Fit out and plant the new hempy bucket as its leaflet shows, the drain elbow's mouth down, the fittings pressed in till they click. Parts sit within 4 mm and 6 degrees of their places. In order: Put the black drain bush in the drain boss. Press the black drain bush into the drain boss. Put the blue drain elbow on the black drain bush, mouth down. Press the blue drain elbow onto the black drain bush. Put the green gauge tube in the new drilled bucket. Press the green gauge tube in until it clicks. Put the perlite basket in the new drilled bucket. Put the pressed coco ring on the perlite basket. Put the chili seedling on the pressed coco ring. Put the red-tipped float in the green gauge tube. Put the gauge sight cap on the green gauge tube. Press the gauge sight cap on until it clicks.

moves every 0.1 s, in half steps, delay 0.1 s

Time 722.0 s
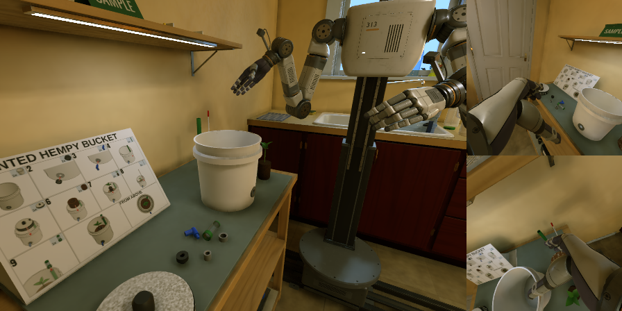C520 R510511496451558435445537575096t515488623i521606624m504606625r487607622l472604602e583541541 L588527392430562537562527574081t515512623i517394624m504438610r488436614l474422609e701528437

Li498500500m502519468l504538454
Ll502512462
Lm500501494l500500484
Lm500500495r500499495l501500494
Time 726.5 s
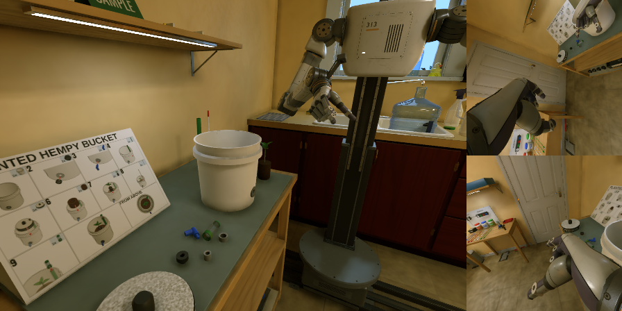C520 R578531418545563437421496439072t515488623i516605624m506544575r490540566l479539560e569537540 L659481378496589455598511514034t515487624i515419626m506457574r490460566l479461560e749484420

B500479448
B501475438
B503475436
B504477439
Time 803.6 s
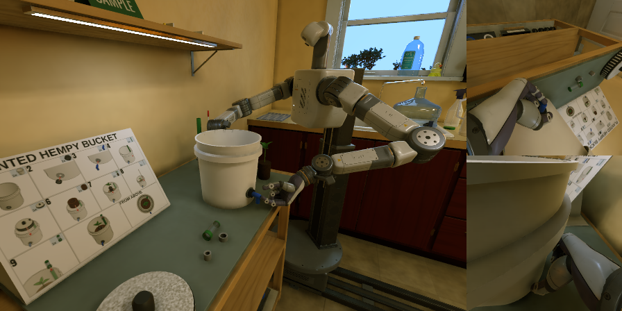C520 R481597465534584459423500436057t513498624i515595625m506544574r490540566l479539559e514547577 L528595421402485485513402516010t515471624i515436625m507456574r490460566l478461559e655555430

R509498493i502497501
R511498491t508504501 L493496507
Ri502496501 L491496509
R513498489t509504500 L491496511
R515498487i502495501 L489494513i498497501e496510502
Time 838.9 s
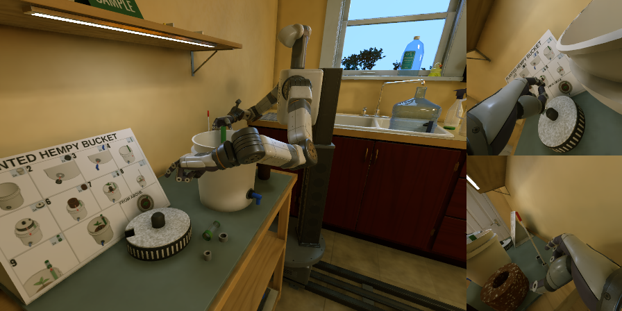C520 R486573550508546412403484483055t515499625i515594625m506544574r490540566l479539559e540570671 L467574394458591502588542476000t532422594i529390621m505460564r490462559l478463555e559567440

hold
hold
hold
Lt500501501
Lt500510511i497500501m500500501
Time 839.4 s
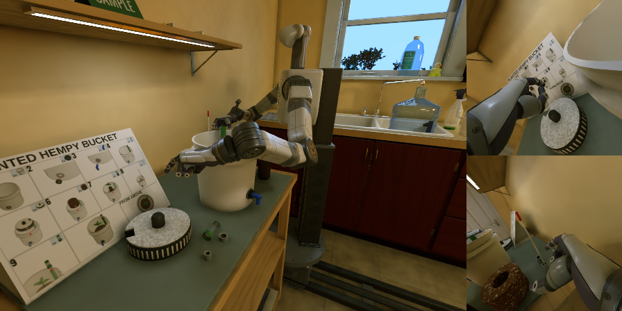C520 R486573550508546412403484483055t515499625i515594625m506544574r490540566l479539559e540570671 L467572394457590502588542476000t532422594i529390621m505460564r490462559l478463555e559567439

Lt496533526i492502502m500499504r500500502
Lt489568531i489504503m501498507l500500501
Lt486574519i490504502m501499507r500499504l501500501
Lt486560503m501499505r500499504l500499504
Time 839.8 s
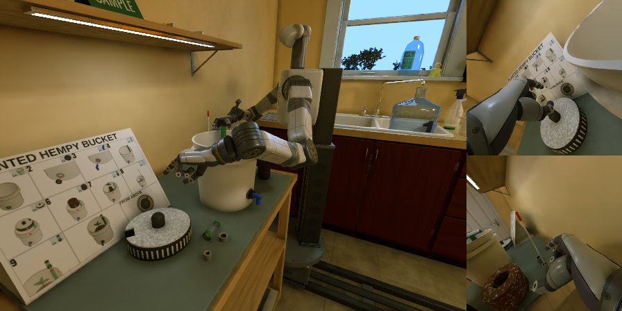C520 R486573550508546412403484483055t515499625i515594625m506544574r490540566l479539559e540570671 L467572394457590502588542476040t523480628i518393623m506458570r490462561l478463556e559567439

Li497502500m500498504r500499503
hold
Lr500499501l501499501
Lt500502500r500499501l501499501
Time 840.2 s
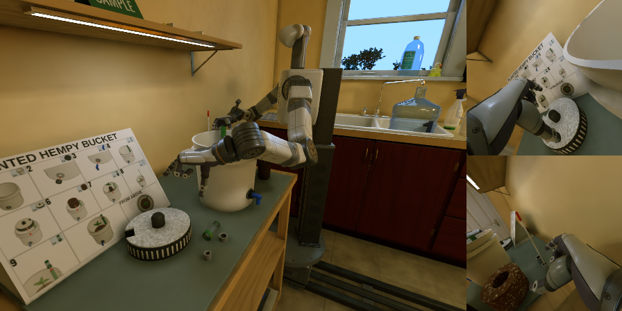C520 R486573550508546412403484483055t515499625i515594625m506544574r490540566l479539559e540570671 L467572394457590502588542476071t515512623i515395623m506456574r490461564l479462559e559567439

Lr500499501
Lr500499501
Lr500499501
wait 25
L496494500500498496500t500491502i500507502
L490486499501494492500t500483501i500512502
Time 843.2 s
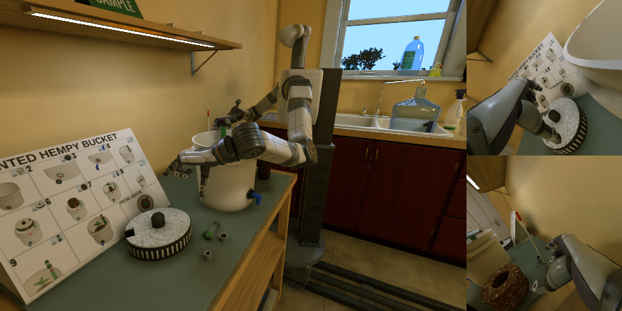C520 R486573550508546412403484483055t515499625i515594625m506544574r490540566l479539559e540570671 L466572394458591502588542476072t515512623i515395623m506456574r490460566l479461560e559567439

L484470497503488488500
L478458496503482482500i500507501
L476448494506476478500i500505500
L479446492508470477500t500496500
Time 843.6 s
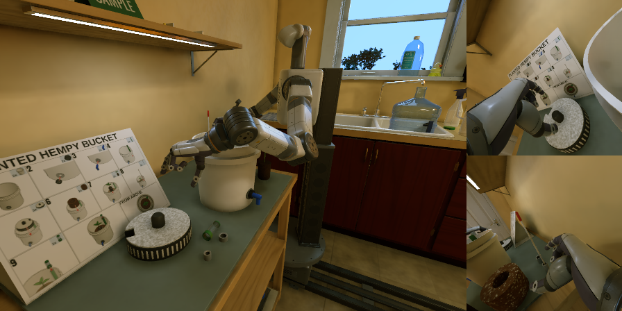C520 R486573550508546412403484483055t515499625i515594625m506544574r490540566l479539559e540570671 L463564393469595500594531488048t516495624i515408626m506456574r490460566l479461560e557559435

L485448489510468479500t500487500i500512500m500500498r500500498l500500498
L489452487509466483500t500500501i500501500m500501500r500500501l500500499
L493460485511466485500m500500501r500500501l501500500
L495466484511464487500m500500501l500500501
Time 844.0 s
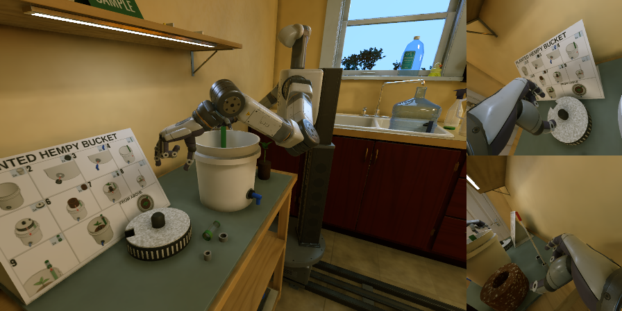C520 R486573550508546412403484483055t515499625i515594625m506544574r490540566l479539559e540570671 L461555390482598501598517513042t515492625i515413626m506457574r490460566l479461559e554547430

L497470482513464489500
L499474482513464491500
L503480482515466493500
L503486482515464493500e501464490
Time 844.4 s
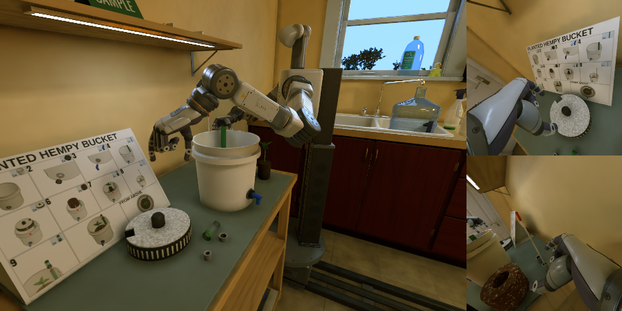C520 R486573550508546412403484483055t515499625i515594625m506544574r490540566l479539559e540570671 L461550387488599507592508538046t516495625i515411626m506456574r490460566l478461560e553540428

L503490484515464493500
L503494484514464495500
L503498484516464495500
L503500484516464495500
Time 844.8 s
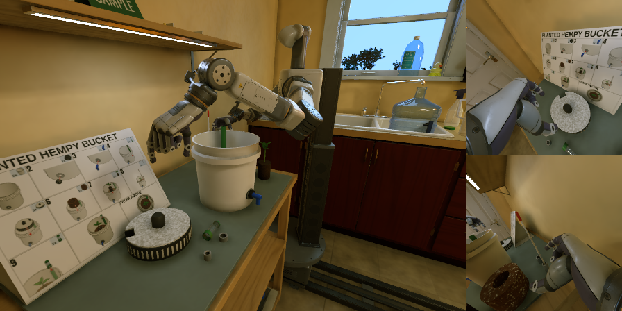C520 R486573550508546412403484483055t515499625i515594625m506544574r490540566l479539559e540571671 L462548384490598515579499561046t516495625i515411626m506456574r490460566l478461560e553533426

L503506486516464495500
L503510486516464495500
L501514488516464495500
L499514488516466497500
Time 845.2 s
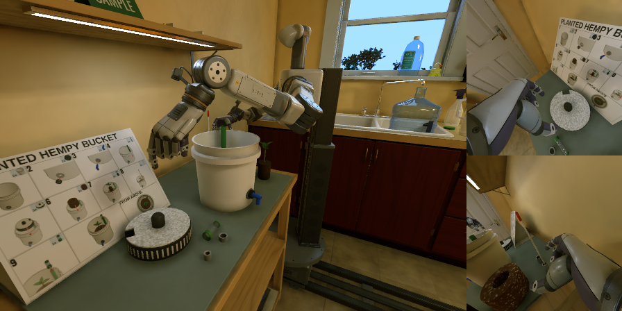C520 R486573550508546412403484483055t515499625i515594625m506544574r490540566l479539559e540571671 L462550381488596524561488579046t516495625i515411626m506456574r490460566l478461560e552529426

L497518490516466497500
L495522492516464495500
L493526493517464493500
L493530493515464493500
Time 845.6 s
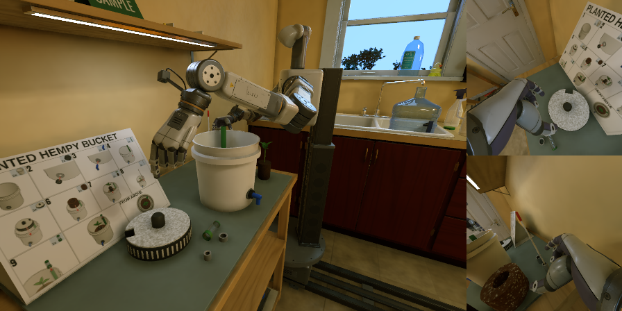C520 R487573550508546412403484483055t515499625i515594625m506544574r490540566l479539559e540571671 L461553380484594531542478588046t516495625i515411626m506456574r490460566l478461560e548529427

L490532495515464493500
L488534497513464493500
L486538499511464493500
L484542501511464491500
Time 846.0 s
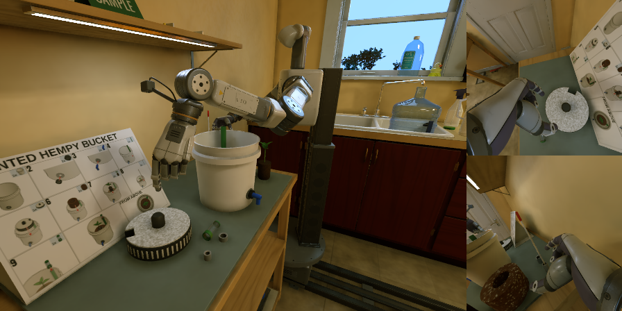C520 R486573550508546412403484483055t515499625i515594625m506544574r490540566l479539559e540571671 L459561379479591536514467593046t516495625i515411626m506456574r490460566l478461560e538532431

L482544505509462489500
L479546506507462489500
L479548510501464486500
L477550512499464486500
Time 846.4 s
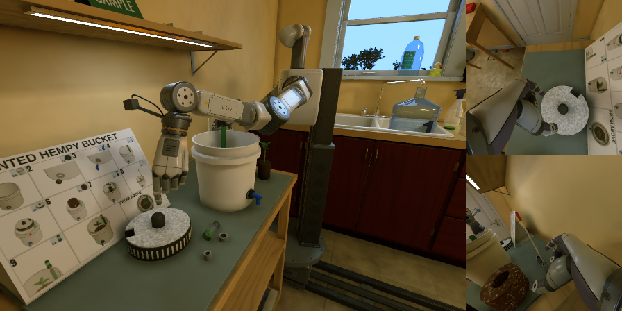C520 R486573550508546412403484483055t515499625i515594625m506544574r490540566l479539559e540571671 L455570380477591534486462591046t516495625i515411626m506456574r490460566l478461560e528533437

L477550516495464484500
L476550520491466483500
L478546522487472485500
L482540521487476485500
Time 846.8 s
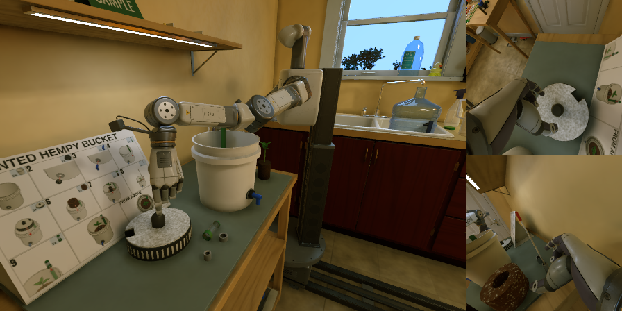C520 R486573550508546412403484483055t515499625i515594625m506544574r490540566l479539559e540571671 L450580384480595524461470587046t516495625i515411626m506456574r490460566l478461560e517533444

L489528513489482489500
L493514509493490493500
L500508504
hold
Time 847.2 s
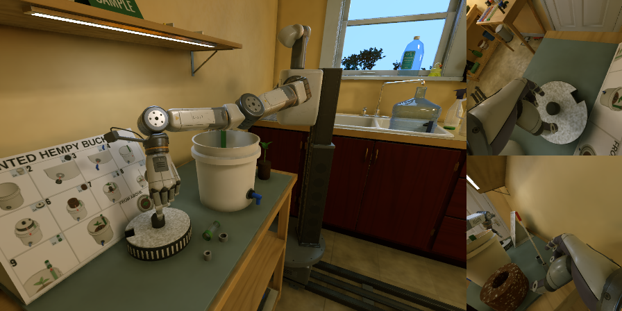C520 R486573550508546412403484483055t515499625i515594625m506544574r490540566l479539559e540571671 L449584385484597517452477585046t516495625i515411626m506456574r490460566l478461560e512532449

L500500500500500500500
hold
hold
L500506500t500498500i500504500
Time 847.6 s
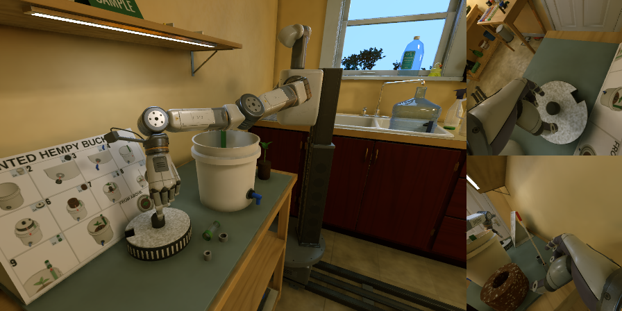C520 R486573550508546412403484483055t515499625i515594625m506544574r490540566l479539559e540571671 L449584386484597517452477585046t516495625i515411626m506456574r490460566l478461560e512532449

L500514500
L500524500i499504500
L500532502t499498500i499504500
L500536502500498500500i500504500
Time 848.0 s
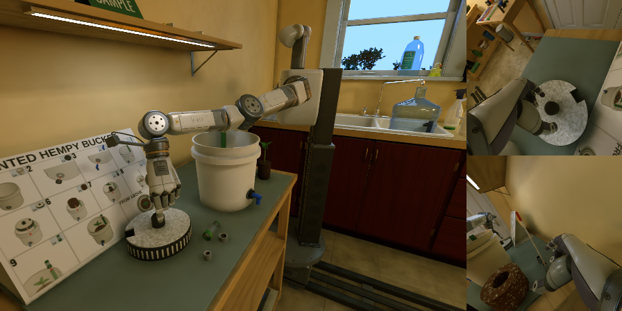C520 R486573550508546412403484483055t515499625i515594625m506544574r490540566l479539559e540571671 L449589386484597517452477585042t515493625i515416626m506456574r490460566l478461560e511533450

L500534500i500504500
L500526500t500498500i500505500
L500518502i500505500
L500510500i500505500
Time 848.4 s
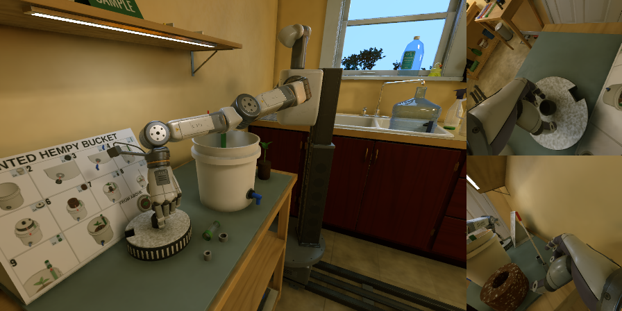C520 R486573550508546412403484483055t515499625i515594625m506544574r490540566l479539559e540571671 L449594386484597517451477584037t515491625i515422626m506456574r490460566l478461560e509533452

Lt500498500i500506500
Li500506500
L500500500t500498500i500506500
Lt500497500i500506500
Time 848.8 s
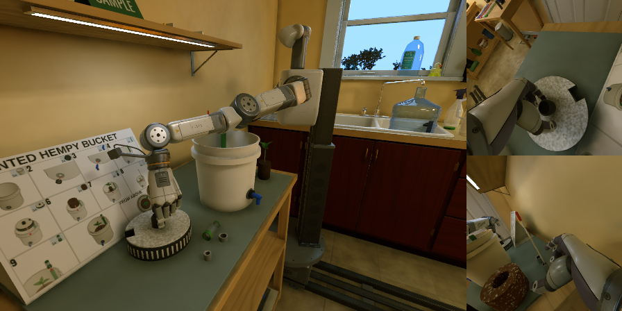C520 R486573550508546412403484483055t515499625i515594625m506544574r490540566l479539559e540571671 L449595386483597517451477584032t515489625i515427626m506457574r490460566l478461560e508532452

Lt500496500i500501500
Lt500496499
Lt500495499
Lt500494500
Lt500495500
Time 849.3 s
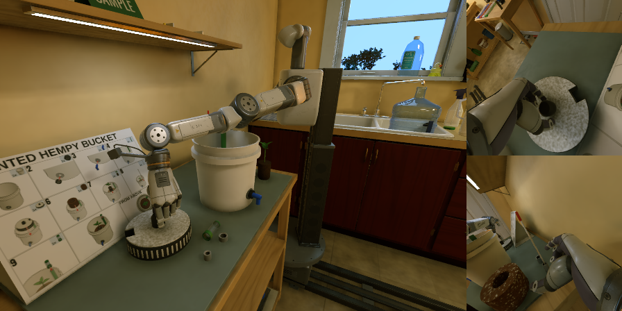C520 R486573550508546412403484483055t515499625i515594625m506544574r490540566l479539559e540571671 L449595386483597517452477584026t515483624i515428626m506457574r490460566l478461560e508532453

Lt500495500
Lt500495500
hold
Li500507499r500500499
Lt501489498i502515497m500500497r500500497l501500498
Lt501481495i503523494
L502500500t501479494i503522493m500500497r500500497l501500497
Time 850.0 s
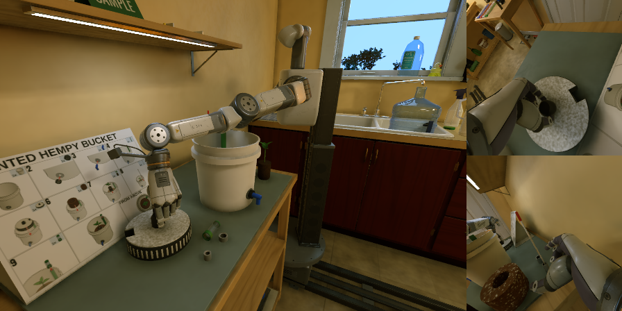C520 R486573550508546412403484483055t515499625i515594625m506544574r490540566l479539559e540571671 L449595386483597517452477584020t515478625i515430626m506457573r490460565l479461559e508532452

Lt502477494i503523493m500500497r500500497
L502498498500502500500m500500497r500500497l501500497
Lm500500497r500500497e498498500
Lm500500497r500500497l500500498
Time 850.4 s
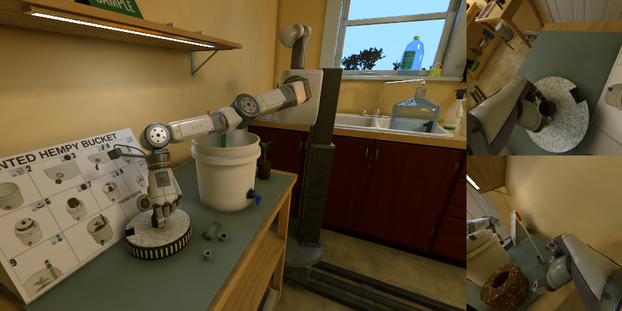C520 R486573550508546412403484483055t515499625i515594625m506544574r490540566l479539559e540570671 L449595386484597517452477585019t515478624i515432625m506456569r490460561l479461555e509533452

L500500502500500500500m500500497l500500498
L500500500m500500497r500499497l500500498
hold
Lm500499497l500499499
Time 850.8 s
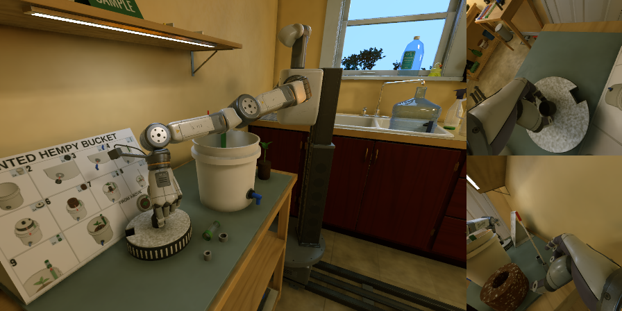C520 R486573550508546412403484483055t515499625i515594625m506544574r490540566l479539559e541570671 L449595386484597517452477585019t515478624i515431625m507456565r491459558l479461553e508532453

hold
Lr499499499l500499499
L500492500
L500482500
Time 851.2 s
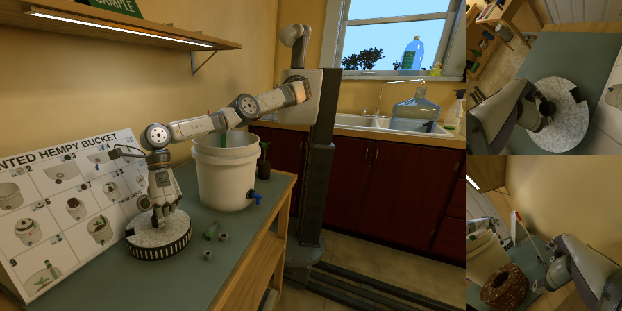C520 R486573550508546412403484483055t515499625i515594625m506544574r490540566l479539559e541570671 L449595386484597517452477585019t515478624i515431625m507455563r490459557l479460552e508532452

L502462498r500499499l500499499
L504444496500502500500
L511422489502508500500
L515406485504516500500
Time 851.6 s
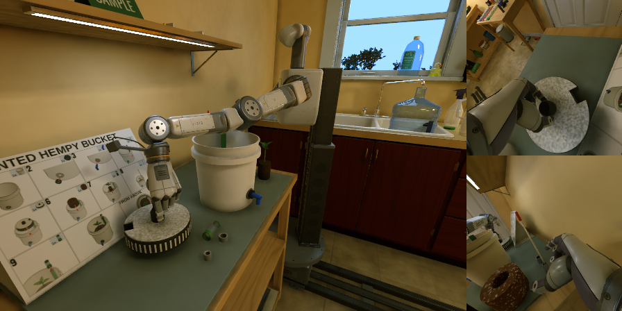C520 R486573549508546412403484483055t515499625i515594625m506544574r490540566l479539559e541570671 L449587385485597517453478585019t515477624i515431625m507455563r490458556l478459551e512533449

L522400480502524500500
L526406482502532500500
L527420484502538500500
L525434488502540498500e541490469
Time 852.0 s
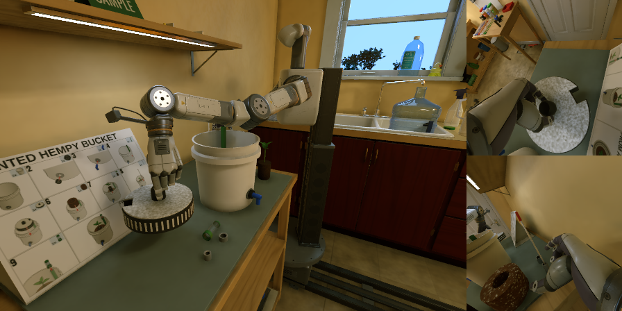C520 R486573550508546412403484483055t515499625i515594625m506544574r490540566l479539559e541570671 L454567381488597521470476592019t515477624i515431625m507455563r490458556l478459551e519531442

L525452494500540498500e543496469
L524462498500540500500
L524470502500540500500
L526474502500540502500
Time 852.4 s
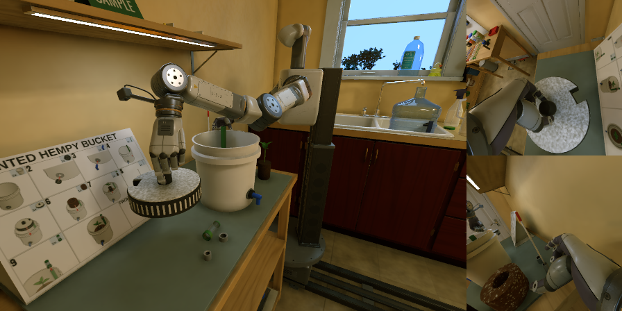C520 R486573550508546412403484483055t515499625i515594625m506544574r490540566l479539559e541570671 L459558380495597524497476597019t515477624i515431625m507455563r490458556l478459551e528531436

L528472502498540502500
L530470502498540504500
L528466502500534504500
L526466500500528504500
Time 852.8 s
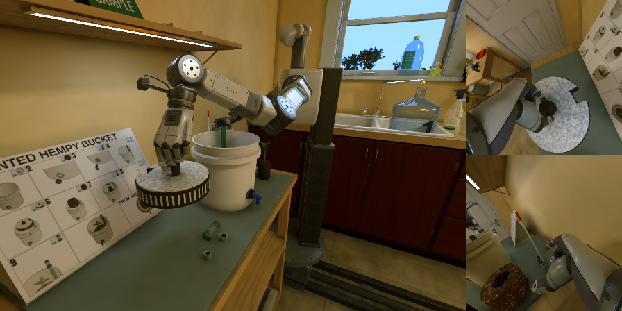C520 R486573550508546412403484483055t515499625i515594625m506544574r490540566l479539559e541570671 L464553381500597523521478595019t515477624i515431625m507455563r490458556l478459551e536532432

L518472499500518504500
L510482501500510502500
hold
L500498500500500500500
